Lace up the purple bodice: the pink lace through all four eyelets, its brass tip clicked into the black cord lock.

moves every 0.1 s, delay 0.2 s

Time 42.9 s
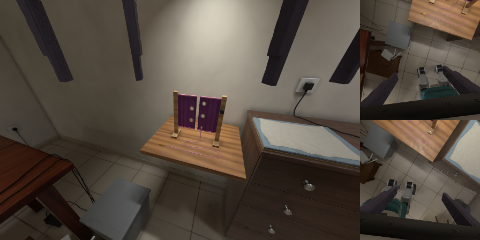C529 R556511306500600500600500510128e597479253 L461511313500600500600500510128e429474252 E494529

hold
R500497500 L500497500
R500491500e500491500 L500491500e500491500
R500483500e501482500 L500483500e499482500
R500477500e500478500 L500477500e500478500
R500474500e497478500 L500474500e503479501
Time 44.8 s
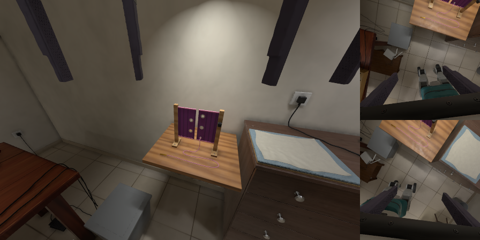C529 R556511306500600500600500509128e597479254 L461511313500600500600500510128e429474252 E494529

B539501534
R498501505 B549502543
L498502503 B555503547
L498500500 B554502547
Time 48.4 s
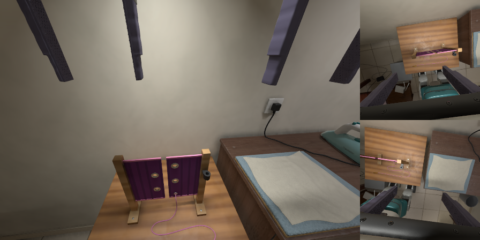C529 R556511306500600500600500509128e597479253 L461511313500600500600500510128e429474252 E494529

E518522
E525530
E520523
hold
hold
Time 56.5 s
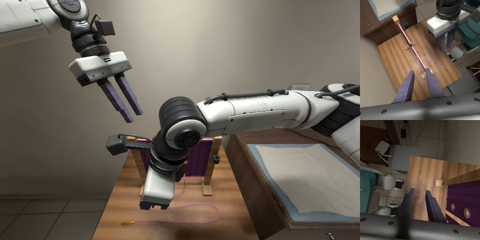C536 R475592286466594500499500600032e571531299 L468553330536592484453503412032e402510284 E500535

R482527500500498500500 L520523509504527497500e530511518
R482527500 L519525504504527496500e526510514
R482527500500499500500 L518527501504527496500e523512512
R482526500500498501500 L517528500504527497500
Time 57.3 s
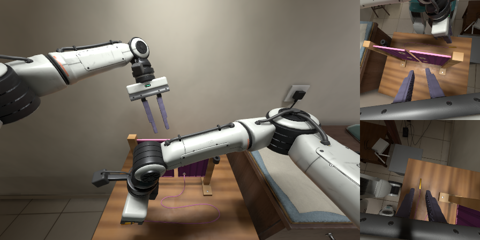C536 R459617286466594498494500600032e554545300 L484576335523591467404515476032e425522297 E500535

R495520501 L502556493502510501500
R498518500 L501555492502508502500
R499513500 L500543494501505502500
R500508500 L500527496501503501500
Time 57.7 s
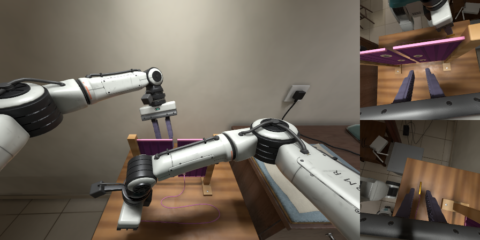C536 R455627285466594497492500600032e551551300 L487599332516593465401515496032e427533299 E500535

R500503500 L500512499
R500501500 L500503500
hold
hold
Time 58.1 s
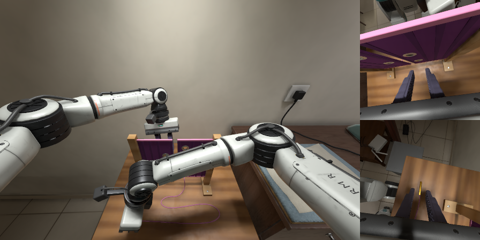C536 R455630285466594497492500600032e551552299 L487609331513593466401514500032e427537300 E500535

hold
R500505501 L500500500
R499512501500499500500
R498519500500498500500
R498523501500498500500
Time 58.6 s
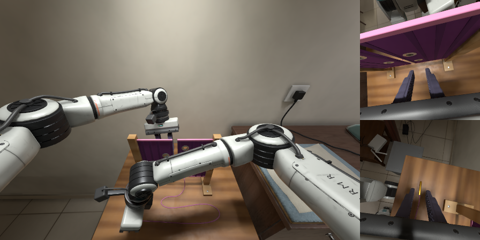C536 R455632286466594497492500600032e551554299 L487609331513593466401514500032e427537300 E500535

R499520501e497508498
R500515500500499500500
R500509500
R500505500
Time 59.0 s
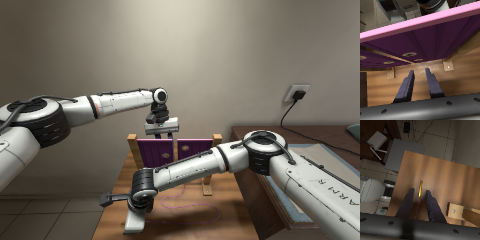C536 R455641286466594496490500599032e549558298 L487609331513593466401514500032e427537300 E500535

hold
hold
R500500500500500500468
hold
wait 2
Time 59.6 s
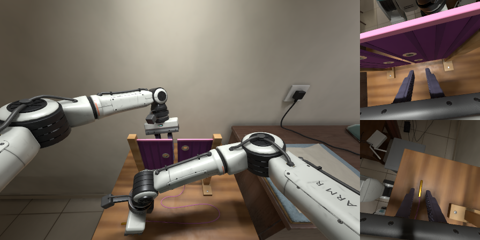C536 R454642286466594496489500599032e549558298 L487609331513593466401514500032e427537300 E500535

hold
hold
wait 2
R500495500500501500500 L500500499
R501490501500502500500 L500501498
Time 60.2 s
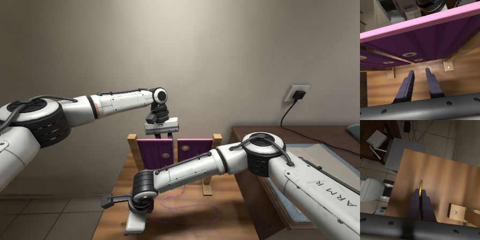C536 R454642286466594496489500599005e549558298 L487609331513593466401514500032e427537300 E500535

R505483502500507500500 L500501496
R508479503500513500500 L500502495
R512477505500520500500 L500502494
R516477506500526500500 L500503494
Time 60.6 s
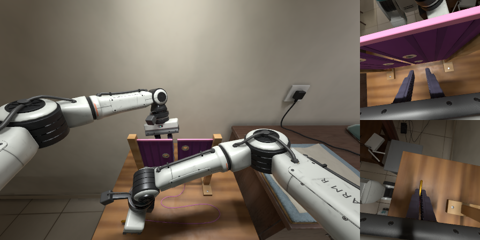C536 R456635287466594500501500600005e552555299 L487610329513593466401514500032e426537300 E500535

R517477507500528500500 L500503494
R518478507500528500500 L500502493
R518479507500528500500e506487502 L500502494
R519480507499528500500 L500502495
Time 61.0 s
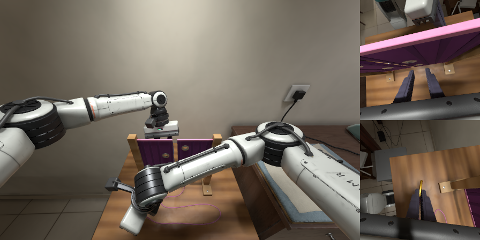C536 R464625290468594514541500591005e557551300 L487611327513593466401514500032e423537299 E500535

R519482510499529499500
R519485512500529499500 L500501498
R519487513500528500500
R520489515500528500500
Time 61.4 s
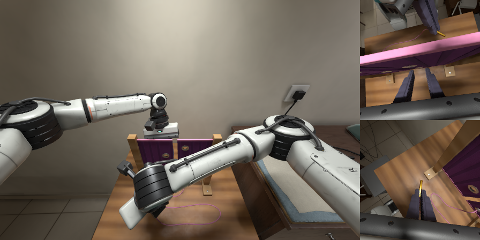C536 R472617294477594526575500566005e558547300 L487612325513593466401514500032e422537299 E500535

R520490516500528500500
R519490516500528499500e498495500
R518490515500527500500e498494500
R516492514500524500500e502495501
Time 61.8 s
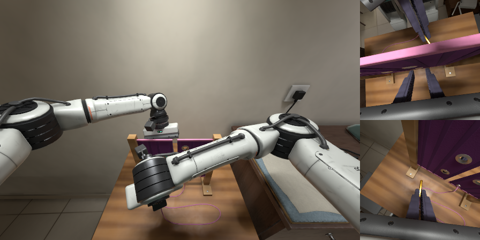C536 R481613301490594533596500528005e559546301 L487612325513593466401514500032e422538299 E500535

R512495515500517500500 Le500500500
R507496515500510500500
R503498511
R501500507
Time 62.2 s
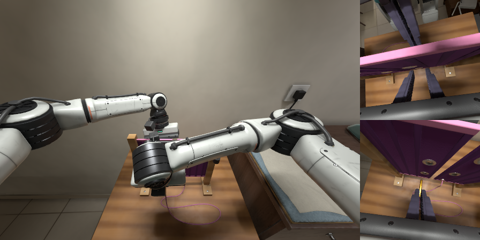C536 R486610307499594534600500501005e560544301 L487612325513593466401514500032e422537299 E500535

R500500504
hold
hold
R500500504500500499500
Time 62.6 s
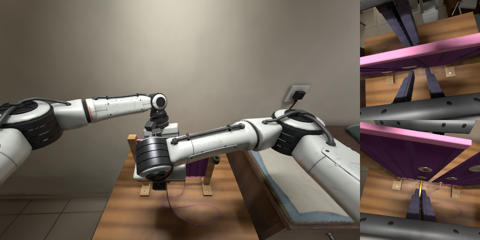C536 R487610309499594534600500501005e561544301 L487612325513593466401514500032e422537299 E500535

R500500508 L500500500499499499500
R500500512
R500500515 L500500500500500500500
R500500514
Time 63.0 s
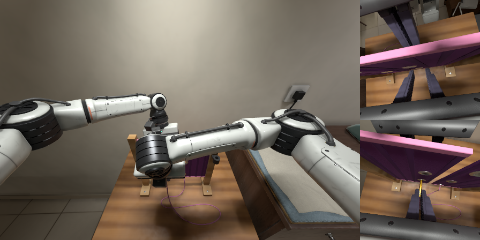C536 R487610312500594534600499501005e561543301 L487612325514593465401515499032e422538299 E500535

R500500511
R500500506
hold
hold
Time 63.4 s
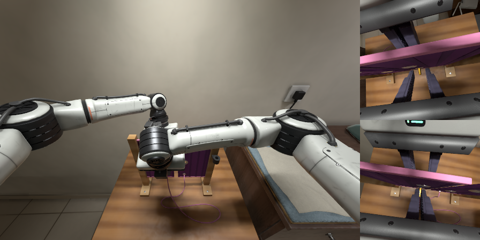C536 R487610317500594534600500501005e562543301 L487612325514593466401514499032e422538299 E500535

R500500500500501500500
hold
hold
L500500500500500500468
hold
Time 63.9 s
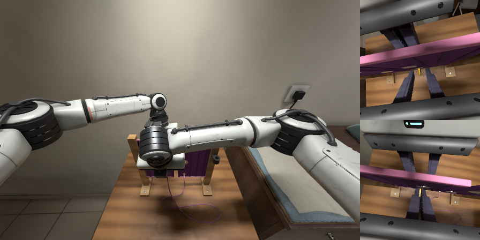C536 R487610317500594534600500500005e561543301 L487612325514593466401514499032e422538299 E500535

hold
hold
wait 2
R500500500500500500527
hold
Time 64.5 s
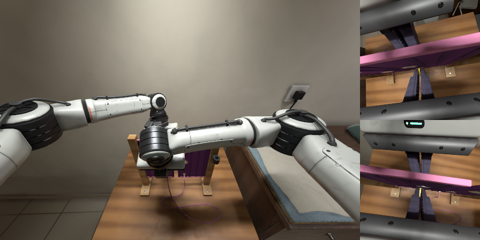C536 R487610317500594534600500500005e561544301 L487612325514593466401514499006e422538299 E500535

hold
hold
hold
hold
R500499500 L500500501
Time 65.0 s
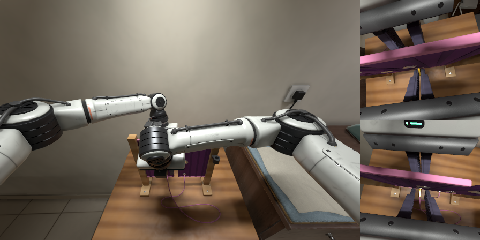C536 R487610317500594534600500500032e561544301 L487612325514593466401514499006e422538299 E500535

R500498499 L500500505
R500496497 L500500509
R500492495 L500500514
R500487494500499500500 L500500518
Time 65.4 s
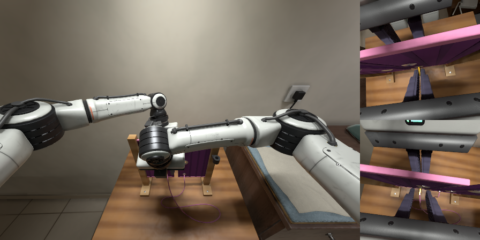C536 R487609316500594534600500500032e561543301 L487612327514593465401514499006e424538299 E500535

R502481493500497500500 L500498518
R506474493501494500500 L500495517
R510462493502489499500 L500484513500497500500
R513453494502485499500 L500471510500494500500e503483499
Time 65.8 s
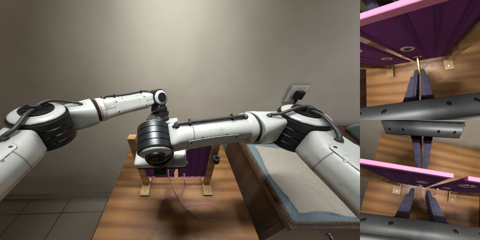C536 R488600314498594535600500505032e563539301 L487611335514593465401514499006e430539300 E500535

R515447494502482499500 L499456506501489500500e493473498
R516444493503481499500 L499444503500485500500e487471495
R516443494503480499500 L498438501500483500500e486471494
R515445495503480498500 L498437500500482499500e486470492
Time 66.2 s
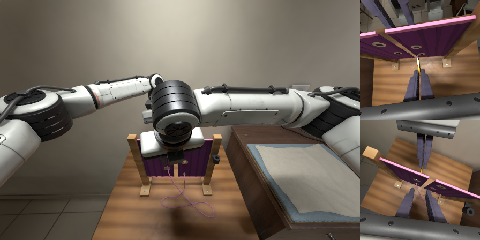C536 R494577311490592538595498531032e574528298 L487592338519593469402515483006e428529299 E500535

R513447500503480497500 L499439498500480499500e484469489
R510449505504479497500e517474487 L500441497501477498500e481471487
R506451511505477496500e514472486 L502445495502475498500e478472484
R503452514505476495500e506478490 L503447493503474497500e477472482
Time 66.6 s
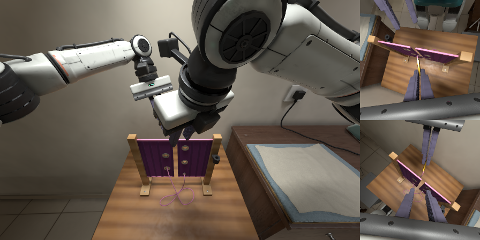C536 R500553311481591538581493559032e583517293 L486565337529593478413517454006e420515294 E500535

R502454516506476494500 L502448493504474497500e479472480
R502455517506476494500 L501449493503473497500e483472478
R502455517506476494500e496482493 L502449493503473497500
R502454517507476495500e495476490 L502448494504473498500
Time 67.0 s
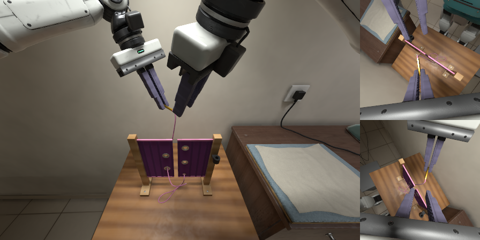C536 R501532317474589536553482583032e584509290 L487542334539592497438523425006e411503285 E500535

R502454517507476495500e492479491 L501448493504473498500
R502456516506477495500e487478491 L500449493504473497500
R498462515506479495500e485477490 L500452494503475497500
R495469513505483496500e482482493 L500457495503478498500
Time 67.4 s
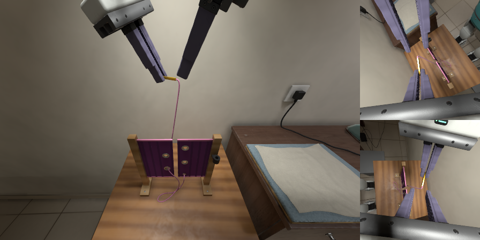C536 R502512324468589533519471594032e580499286 L488519331539590519475530408006e409490274 E500535

R490482509504489498500e482490498 L500469497502484498500
R486493506503494499500e485495500 L499482498501490499500
R487499505 L499492500
R491501502 L500498500501499500500
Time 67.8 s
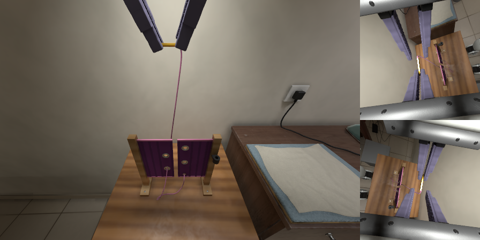C536 R498503328466588532499466594032e572494284 L487504329535588531499534406006e413482268 E500535

R496502500
R499501500
hold
hold
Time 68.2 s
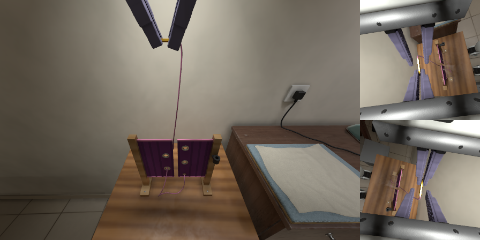C536 R496504329466588532499465594032e571494285 L487504329534588533500535406006e413482267 E500535

hold
hold
hold
hold
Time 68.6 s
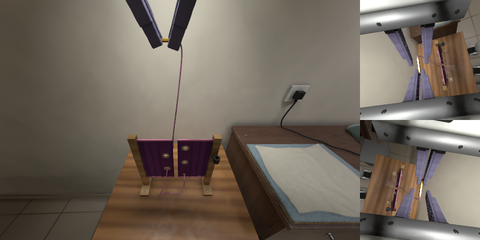C536 R496504329466588532499465594032e571494285 L487504329534588532500535406006e413482267 E500535

hold
hold
R500500500500500500468
hold
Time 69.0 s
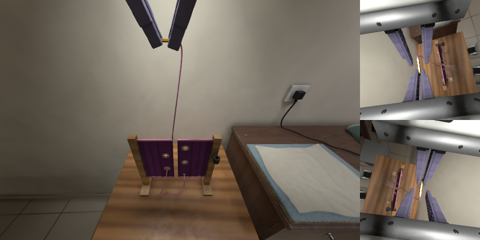C536 R496504329466588532499465594032e571494285 L487504329534588532500534406006e413482267 E500535

hold
hold
hold
hold
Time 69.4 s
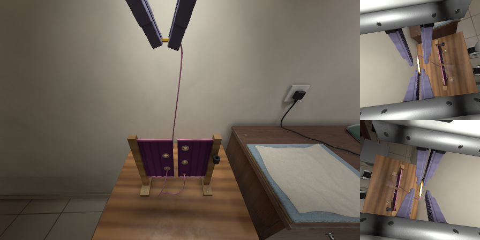C536 R496504329466588532499465594009e571494285 L487504329534588532500534406006e413482267 E500535

L500500500500500500527
hold
hold
hold
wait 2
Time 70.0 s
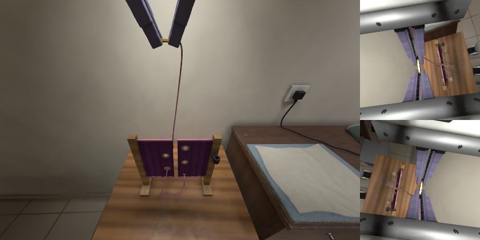C536 R496504329466588532500465594005e571494285 L487504329535588532500534406018e413482267 E500535

hold
R503501500 L497501500499499500500
R507503501499498500500 L493503499499498500500
R510512502498493499500 L493512495498494498500
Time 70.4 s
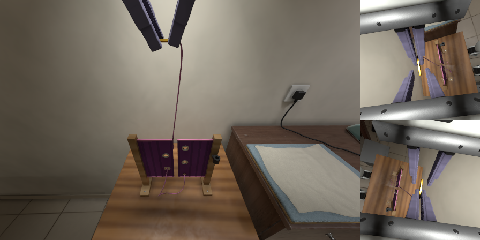C536 R496504329466588532499465594005e571494285 L487504329534588532501534406033e413482267 E500535

R511523503498487499500 L495523491497488497500
R510536505497481498500 L501534488495481496500
R509544506495476498500 L508543484494476495500e489499490
R508549507494473498500 L511548482493474495500e495496489
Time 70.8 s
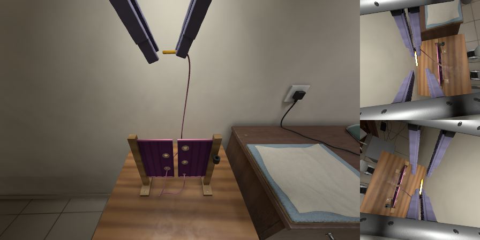C536 R501513330462590523481468593005e577502289 L485514326532588534519529406033e406484265 E500535

R507550507495472497500 L511548481493473495500e500495492
R507549507496472497500 L511548481493473494500e505493494
R507549506496472497500 L511548481493473494500e510491495
R508550506495472497500e492517507 L511549481493473494500e516490498
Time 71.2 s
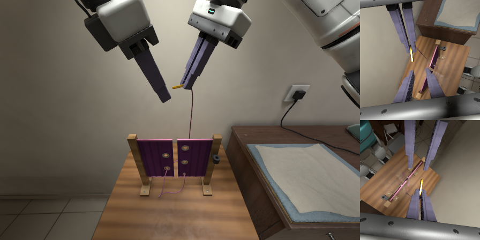C536 R504535333461592499443477579005e578516295 L490535318525589537557518420033e406481261 E500535

R507551506496473498500e489514506 L511550483493473494500e522489500
R505553506498473498500e486520507 L512553488494473495500e532489503
R501558504499473498500e482525508 L513556494495473496500e543490508
R497562503500474498500e481527507 L514559500495474497500e553494513
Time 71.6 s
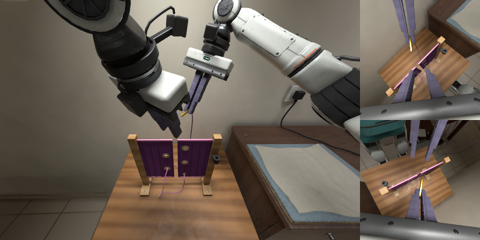C536 R507558336469592477415484550005e572525298 L495558311517591537586505449033e416476261 E500535

R495565502501475499500e480528505 L514562505496474498500e561501517
R494562501501477499500e481527503 L514561508497476499500e562509518
R495557499501480499500e483525502 L513558509498479499500e558516518
R496544496501486500500 L509547510498485499500
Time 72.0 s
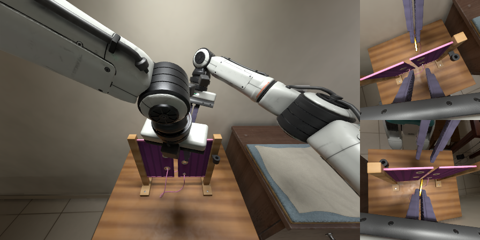C536 R505586336482593467402486514005e563537301 L501585312504593536599501485033e442476268 E500535

R498530493501492500500 L505534511499491499500e519521521
R500516494 L503520509e504517518
R500507496 L501510506e497511512
R500502497 L500503504
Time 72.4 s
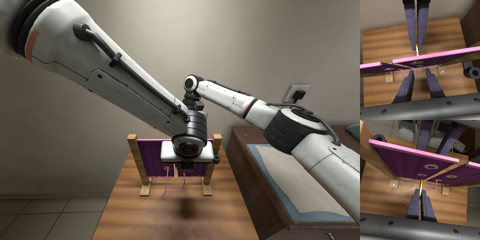C536 R504601334487593466401487500005e562544301 L504601316500594534600500501033e453485276 E500535

hold
hold
hold
R500499496500499500500 L500499499
R500499492 L500499499500499500500
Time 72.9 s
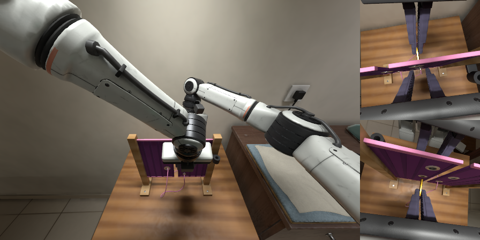C536 R504601333487593466401486500005e563544301 L504602317500594534600500500033e453486278 E500535

R500499487500500501500
R500500484
R500500485
R500500488
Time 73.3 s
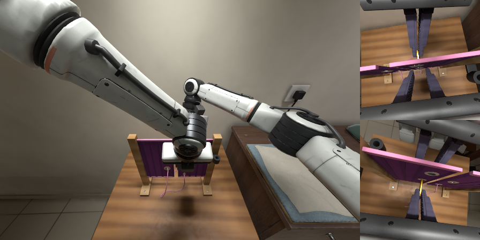C536 R504601329487593466401486499005e568546300 L504601317500594534600500501033e453486277 E500535

R500500494
hold
R500500500
hold
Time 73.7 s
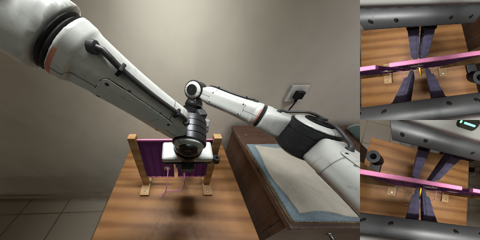C536 R504601325487593466401486499005e570547300 L504601317500594534600500501033e453486277 E500535

hold
hold
hold
hold
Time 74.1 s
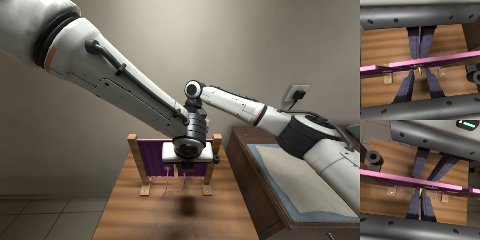C536 R504601325487593466401486499005e570547300 L504601317500594534600500501033e453486277 E500535

L500500500500500500468
hold
hold
hold
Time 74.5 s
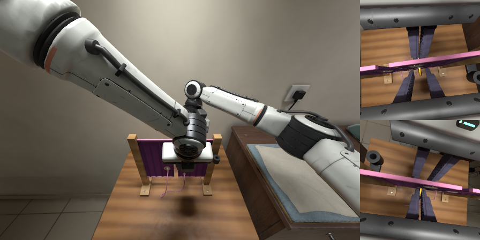C536 R504601325487593466401486499005e570547300 L504602317500594534600500501033e453486277 E500535

L500500500
hold
R500500500500500500527
hold
